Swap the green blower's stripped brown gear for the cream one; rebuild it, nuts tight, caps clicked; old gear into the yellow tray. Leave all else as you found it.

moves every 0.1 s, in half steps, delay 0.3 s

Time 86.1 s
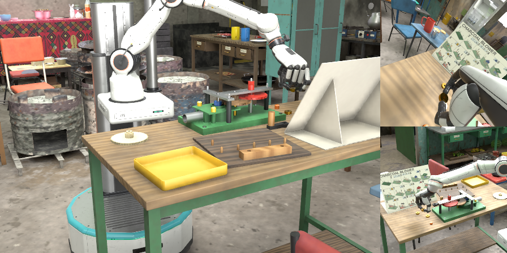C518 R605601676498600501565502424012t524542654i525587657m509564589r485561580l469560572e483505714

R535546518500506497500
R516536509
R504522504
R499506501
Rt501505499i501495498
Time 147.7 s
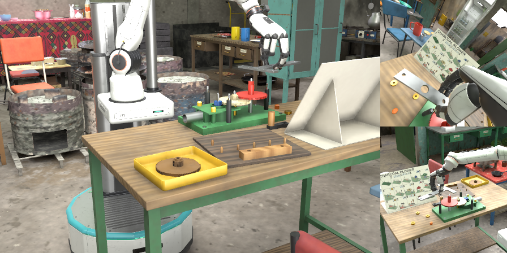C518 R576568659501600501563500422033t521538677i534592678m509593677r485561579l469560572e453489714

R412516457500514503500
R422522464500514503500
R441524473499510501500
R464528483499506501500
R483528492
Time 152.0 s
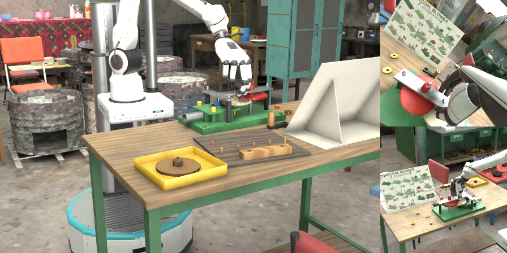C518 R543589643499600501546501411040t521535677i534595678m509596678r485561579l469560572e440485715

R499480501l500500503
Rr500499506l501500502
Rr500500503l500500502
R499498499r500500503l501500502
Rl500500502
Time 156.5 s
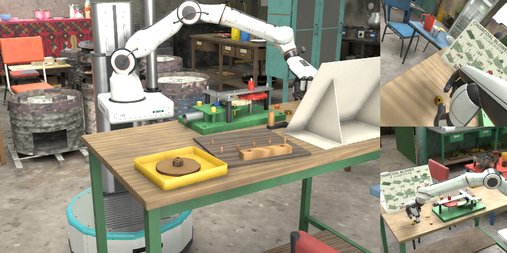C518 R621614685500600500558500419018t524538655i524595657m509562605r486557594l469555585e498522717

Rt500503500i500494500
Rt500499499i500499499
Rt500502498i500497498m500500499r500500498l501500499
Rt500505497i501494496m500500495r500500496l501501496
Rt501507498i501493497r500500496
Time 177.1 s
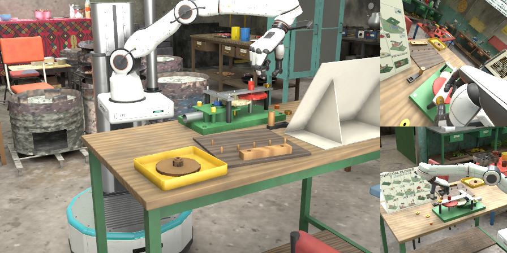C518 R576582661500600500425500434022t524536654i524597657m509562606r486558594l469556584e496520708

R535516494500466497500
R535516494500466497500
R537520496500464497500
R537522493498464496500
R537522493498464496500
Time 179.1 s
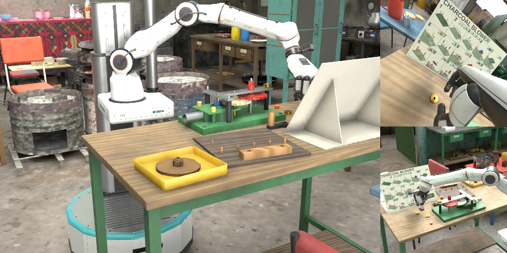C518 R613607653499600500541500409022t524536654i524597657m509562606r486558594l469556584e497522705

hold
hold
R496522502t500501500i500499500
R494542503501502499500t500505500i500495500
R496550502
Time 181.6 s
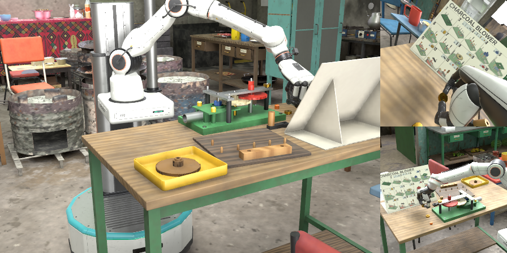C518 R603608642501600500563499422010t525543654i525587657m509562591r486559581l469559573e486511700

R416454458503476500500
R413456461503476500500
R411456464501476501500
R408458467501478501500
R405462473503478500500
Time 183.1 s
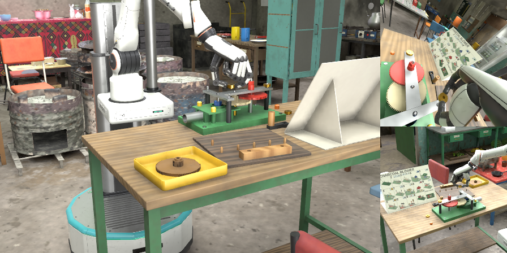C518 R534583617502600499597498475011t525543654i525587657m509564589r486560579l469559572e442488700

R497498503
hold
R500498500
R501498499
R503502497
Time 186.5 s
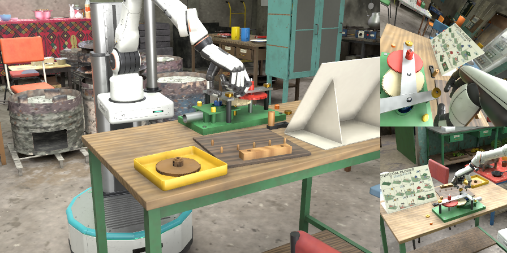C518 R531589609500600501598500478021t524536655i524597657m508562605r486557593l470556583e445491693

R526498522
R509498541
R512496552
R529498554t505503500
R508500545t507506499
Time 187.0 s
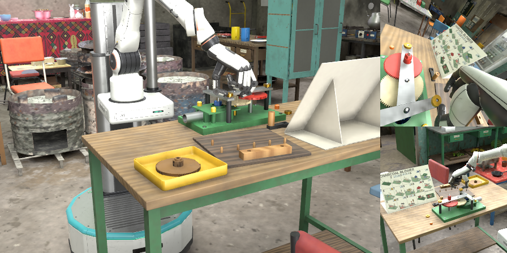C518 R537589612500600500598500478023t520535655i524597657m508561605r486557594l469556585e447492693

R473504532t506510497
R447500514t501505498
R448496501t499500500
R468498482t498499500
R489500462
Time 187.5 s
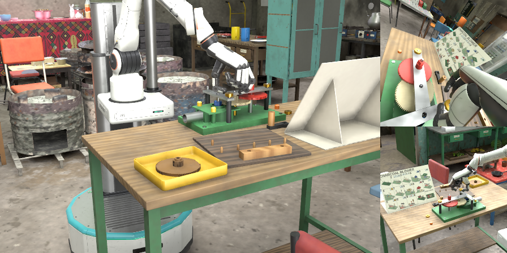C518 R535589622500600500598500478021t526537655i524597657m508561605r486557594l469556585e443489700

R481500447
R465500446
R488502459i500494498
R530502473i501494498
R552498491i500498500
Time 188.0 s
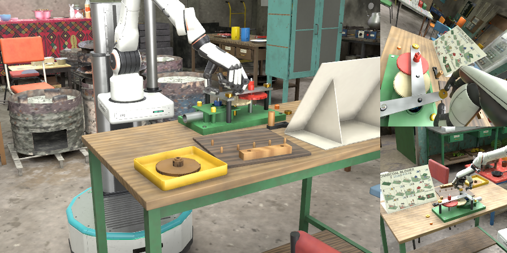C518 R529589614500600500598500479023t524537654i523602657m508562606r486557594l469556585e442489698

R550496502i500500501
R528496523
R506498541
R513498550
R529498554t505502500
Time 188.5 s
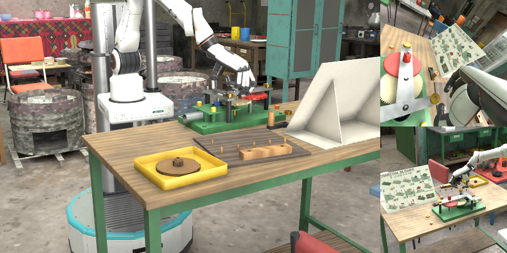C518 R537589610500600501598501478021t523537654i524596657m508561605r486557594l469556585e447492692

R508500545t506506499
R475504534t506509498
R448500515t501504499
R448496501t499500500
R469498480t498499500
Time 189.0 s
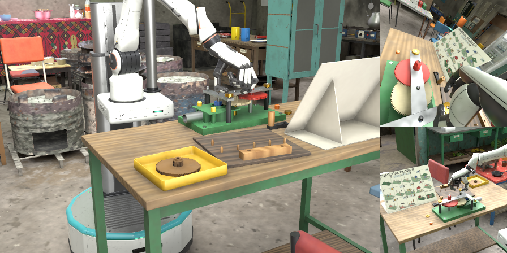C518 R538589621500600500598500478022t525536655i524597657m508561605r486557594l469556585e445489698

R488500459
R479500448
R464500448i499497499
R488502459
R531502475i501495498
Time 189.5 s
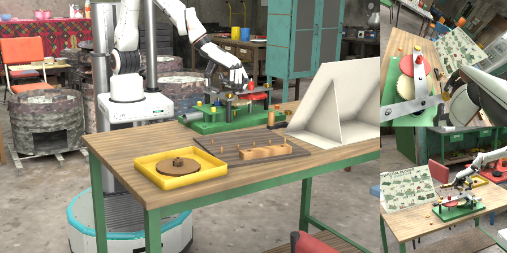C518 R530589617501600500598499479023t524537655i524600657m508562606r486557594l469556585e442488700

R553500489i500499499
R548498501
R526496522
R507496542
R515496552
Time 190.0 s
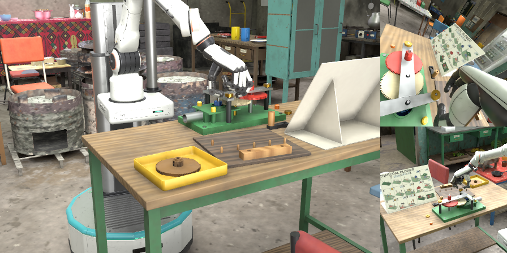C518 R534589609500600501598501478021t524536655i524596656m508561606r486557594l469556585e446492692

R531498553
R507500542t506506499
R473504532t505510497
R448500515t501504499
R446496502t499500500
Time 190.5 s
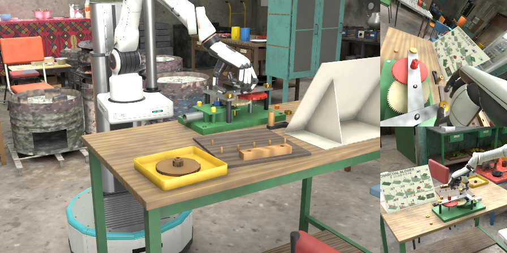C518 R539589619500600500598500478027t523530656i524597656m508561606r486557594l469556585e446490697

R467498480
R488500459t499499500
R481500447i499500501
R465500446
R488502459i500495500
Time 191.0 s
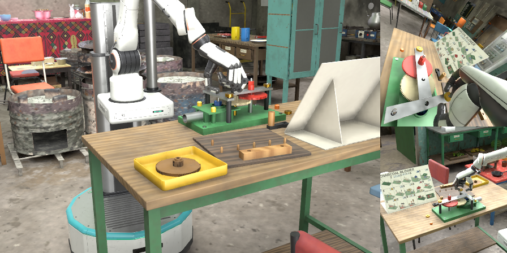C518 R530589621501600501598499479022t524537655i524598656m508561606r486557594l469556585e441488701

R531502475i501495499
R553500489i500499499
R548498501
R526496522
R507496542
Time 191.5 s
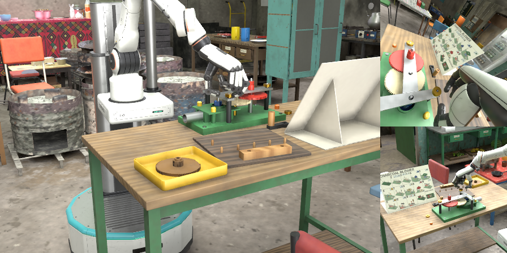C518 R532589609500600501598500478021t524536654i524596657m508561605r486557594l469556585e444491693

R515496552
R529498554
R507500542t506506499
R473504532t505510497
R448500515t501504499
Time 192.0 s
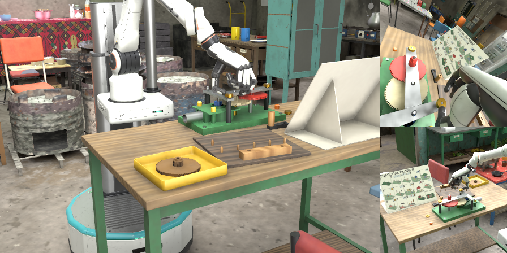C518 R538588617500600500598500478028t519529656i524597656m508561606r486557594l469556585e446490696

R448496504t499500500
R468498482
R488498459
R481500447
R465502446
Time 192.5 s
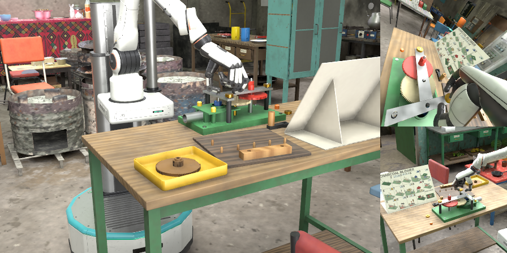C518 R530589622501600500598499478020t525537654i524597656m508561606r486557594l469556585e441487702

R488502459i500495499
R529502475i501495499
R535498489i500499500
R514498497
hold
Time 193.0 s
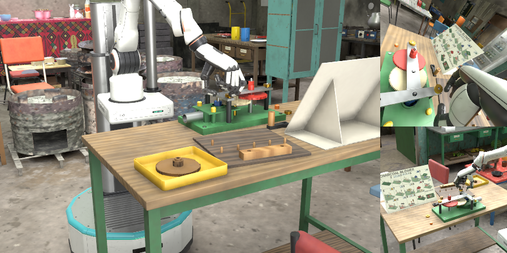C518 R528589610501600501598500478021t524536654i524597656m508561606r486557594l469556585e442490695

hold
R520498502
R536498506
R525498523
R506498544
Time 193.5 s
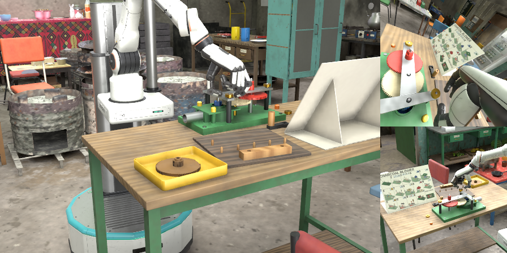C518 R532589609500600501598500478021t524537654i524597656m508561606r486557594l469556585e445491693

R515498555
R529498554t505503500
R505500542t506507499
R470504530t505510497
R445500512t501503499
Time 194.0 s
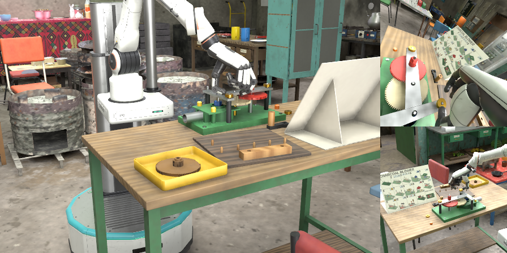C518 R538588617500600500598500478028t519529657i524597656m508561606r486557594l469556585e446490696

R448496501t499500500
R471498479t498499500
R488500459t499499500
R479500446
R465502449
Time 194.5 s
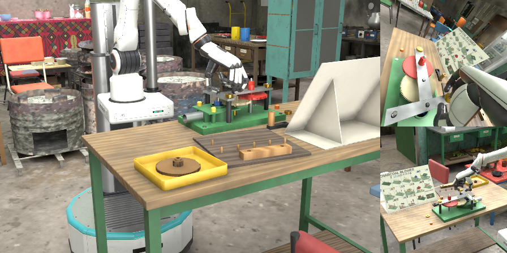C518 R530589622501600500598499478020t525537655i524597656m508561606r486557594l469556585e441487702

R493502463i500495499
R531502475
R546498491i500499500
R537498504
R521496525
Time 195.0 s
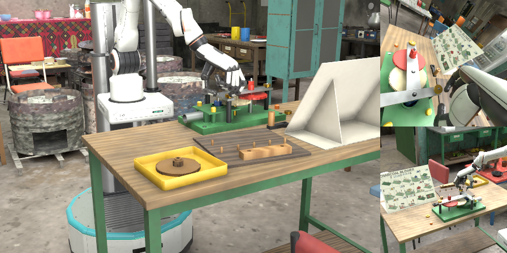C518 R529589610501600501598500478021t524536654i524597656m508561606r486557594l469556585e443490695

R512498543
R512498552
R516498550
R500500541
R478500521
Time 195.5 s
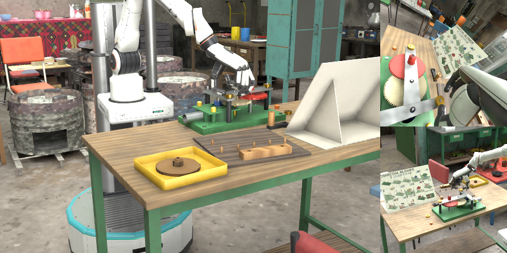C518 R536589615500600500598500478024t522534655i524597656m508561605r486557594l469556585e446491695

R474498493
R482504472500502500500t500503500i500497500
R490506469t501505500i501495500
R493506478i501495500
R495502490t500503500i500495500
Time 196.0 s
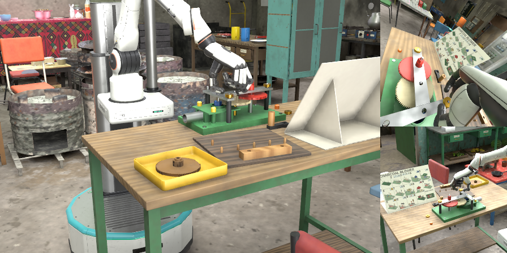C518 R534589620500600500598500478021t524536655i524597656m508561605r486557594l469556585e443488700

R497498497i500495500
Rt500502500i501495500
Rt500498500i501494500
Rt500503498i500495497m500501499r500500499l501500499
Rt501513494i502487493m500500496r500500496l501500497
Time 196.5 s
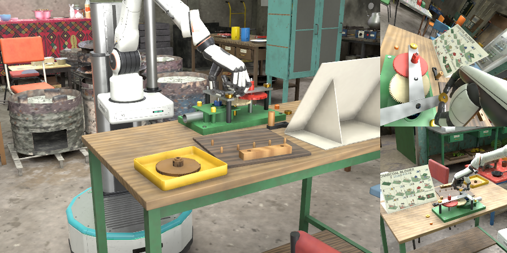C518 R533591616500600500597500477013t524541655i525590657m509561605r486557594l469556585e444490697

Rt502523490i504479487m500500495l501500496
Rt503523490i505478487m500500495r500500496l501500496
Rt503524490i505476487m500500495r499500496l501501496
Rm500500496r499500496
R499496501499502499500m500500496r500501496l500501497
R497496500499518499500m501500496r500501496l500501497
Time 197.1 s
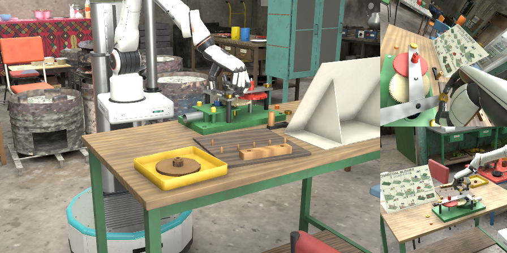C518 R533591616500600500597500477009t524544653i527587656m509562600r486557590l470556581e444490697

R496496499500536500500m501500496r500501496l500501497
R496496499500542500500m500501496r500501496l500501497
R496496499497542500500
R494496500497544500500m500502498r499502498l500501498
R494496500497540500500
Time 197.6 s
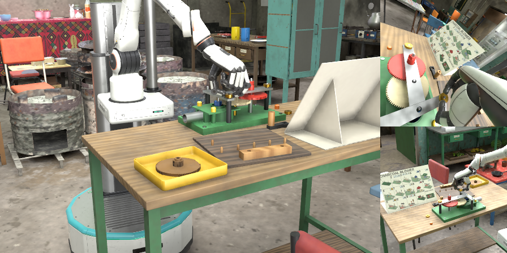C518 R533591616500600501593501464008t524544653i525587656m509562593r486558584l470558575e443489699

R494496500497538500500
R494496500497538500500t505524489m500500499r500502499
R494496500497538500500
R494496500497538500500
R494496500499540501500
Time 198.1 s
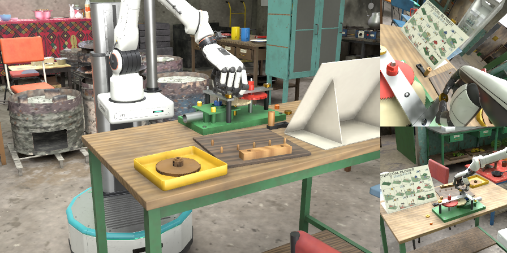C518 R533591616500600501573500432009t523544654i525587656m509564590r486560580l469559573e441487705

R494496500499546501500
R494496500497548500500
R493496499497550500500
R493496499500548500500
R497498500500494500500
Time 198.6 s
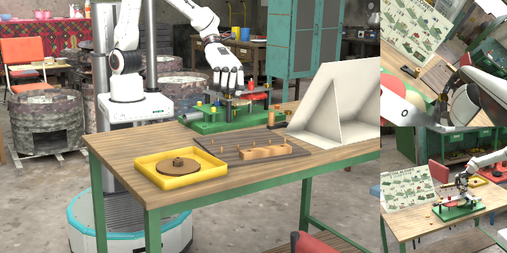C518 R533591617500600500544500410009t521544654i526587656m509564589r486561580l469559572e443487708

hold
hold
hold
Rt508524489i504477487
Rt507520492i503481490
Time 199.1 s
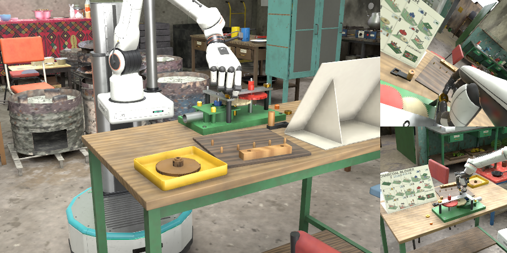C518 R533591617500600500531500405009t521544654i526586656m509564589r486561580l469559572e444487707

Rt502508498i500492497
R499500501t499500500i499500500
Rt500499500i500501500
R496500502t500499499i500502499
R496498502t500498499i499502499
R499492501t500495500i499505500m500500502r500499501l500499501
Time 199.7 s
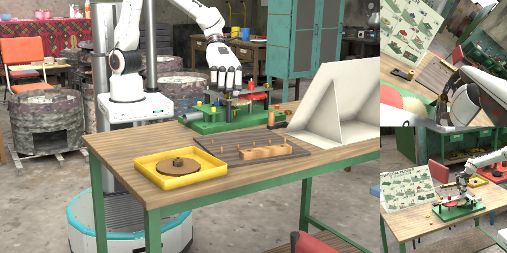C518 R533591617500600500531500405012t521542654i526588657m509564589r486561580l469559572e444487707

R500476503t501492501i498509500m500499508r500497504l501497504
R504462504t502496501m500499508r500498504l501497508
R524462509500498500500i499503500m499500509r500498509l500499506
R550470513500496500500t502501500m499500508l500499503
R575482522500494500500m500499507r500500505l501500502
R590488532500494500500r500500503l501500502
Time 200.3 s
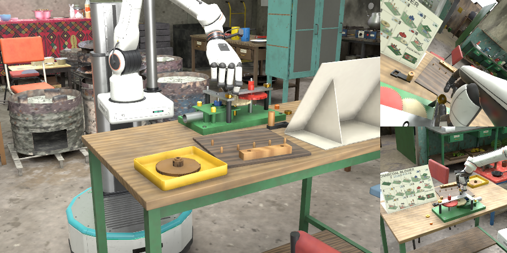C518 R534587617500600500530500405023t522535654i524597657m509563596r486559584l469556577e443487708

R597492543500494500500r500500503l501500502
R596496550500492500500m500500501l500500503
R590502556499492499500r500499502
R586508560500492497500
R581512566500494497500
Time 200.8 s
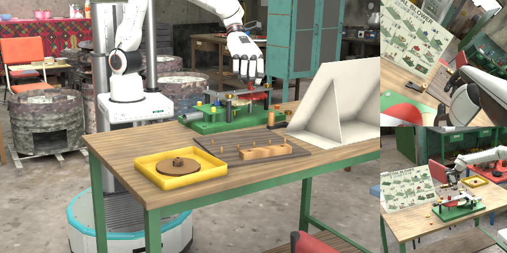C518 R554582624500600500535500406022t524536654i524597657m509562605r486558592l470556582e454490706

R577518570500494497500
R571524573500492497500l501499501
R565532577501492499500
R560544577501492499500
R551554571500492497500
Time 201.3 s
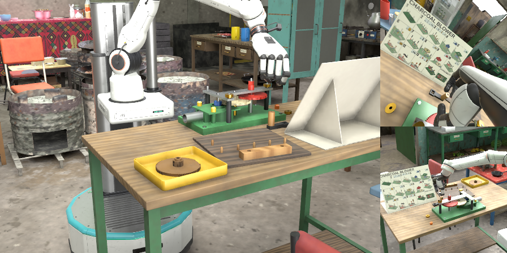C518 R579585641500600499541500409022t524536654i524597657m509562605r486557594l469556584e467496706

R538566559500494497500
R526572546500494497500
R514562526
R505546513501496499500
R499524501
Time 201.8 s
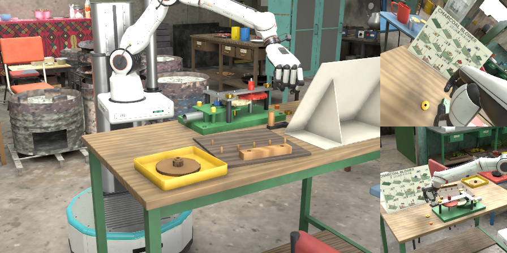C518 R594599660500600499547500412022t524536654i524597657m509562605r486557594l470555585e479502710

hold
R497498500
hold
R497500500t500502500i500497500
R496516502t501505500i501495500
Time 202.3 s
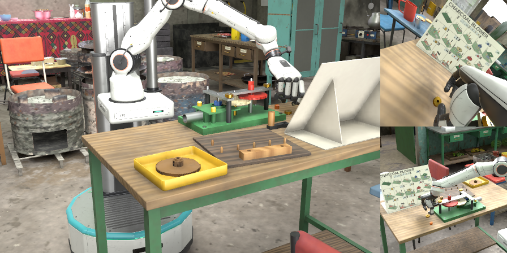C518 R597610664500600500549500413022t524536654i524597657m509562605r486557594l470555585e483505710

R496536502i501495500
R496546502i500495500
R497540500t500502500i500495500
R497522500i501495500
R497506500t500502500i500499499
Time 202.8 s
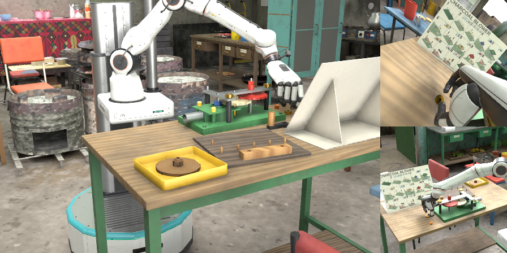C518 R596615664500600500549500413015t524540654i525592657m509562605r486557594l470555585e484506710

Rt500499500i500499499
R499500501501500499500t500502499i500496498m500500498r500501497l500501498
Rt500505498i501493498m500499495r500500496l501500496
R497498500t500506498i501493498r500500496l501501496
Rt501508498i501493498m500500495r500500496l501501496
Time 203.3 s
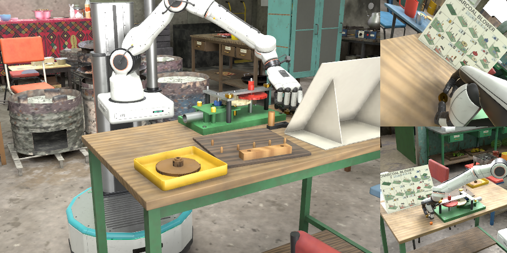C518 R596619664499600500549500413012t525542654i525589656m509562605r486557594l470555585e486508710

Rm500500495r500500496l501501496
Ri501493497r500500496
R497486500500498497500m500500496r500501496l500501497
R497470500500496497500m500500496r499501496l500501497
R497446500500492497500
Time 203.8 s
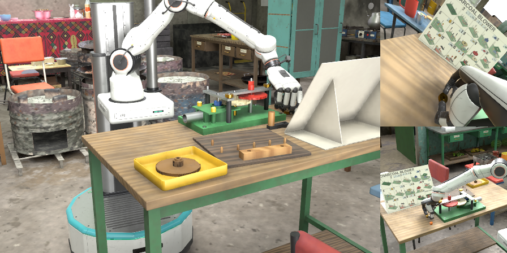C518 R596619664499600500549500413010t525543654i525587657m509561597r486557587l470557578e486508710

R499428501500488500500m500501496r499501497l500501497
R496408502500482500500
R487400502500480500500
R473400503501480499500m500502498r500502498l500501499
R459406506503480500500
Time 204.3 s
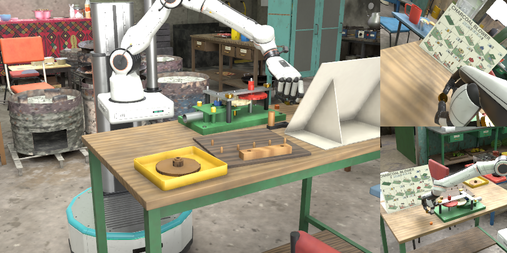C518 R596607664500600500556500417010t525543655i525587656m509562591r486558582l469558574e481504710

R438422508501478501500
R420436508501478501500r500502499
R405454505501478501500
R397470503501478501500
R392484499501478501500
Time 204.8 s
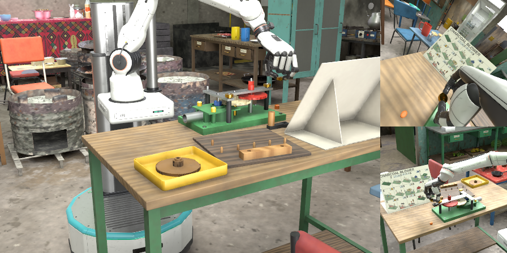C518 R585583665501600499571499430011t525543654i525587656m509564589r486560580l469560572e464493712

R394492495501478501500
R396498489503480503500
R393502483503480503500
R396506477503478503500
R397510473503478503500
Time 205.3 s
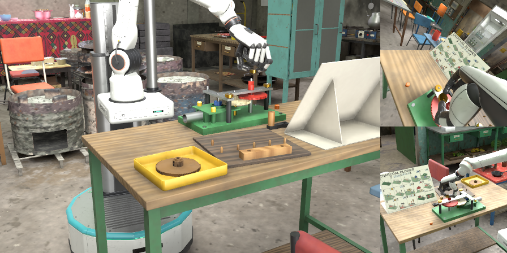C518 R558577665501600499584498446011t525543655i525587656m509564589r486561579l469560572e438485718

R401512466503480503500
R403514460501480501500
R409516457501480501500
R420520457503480503500
R443522467502486504500
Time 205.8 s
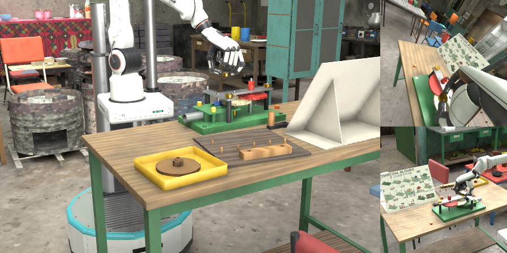C518 R531580658502600500593498464011t525543655i525587656m509564589r486561579l469560572e422484726

R464524477502490504500
R481516488
hold
R497500500
hold
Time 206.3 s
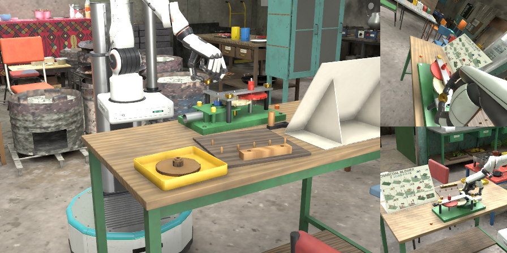C518 R515585649501600500597499478011t525543655i525587656m509564589r486561579l469560572e422484728

hold
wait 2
R500500500
hold
R499500499
hold
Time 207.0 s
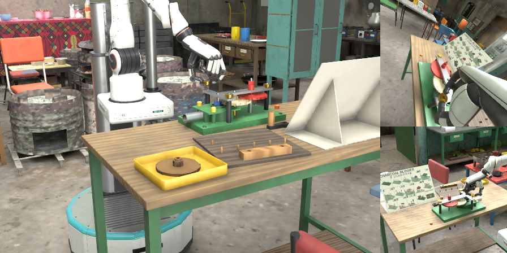C518 R515585649500600500597500477011t525543655i525587656m509564589r486561579l469560572e422484727

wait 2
R500500497499498499500
R503502494
R503504494
R503506494
R500508497
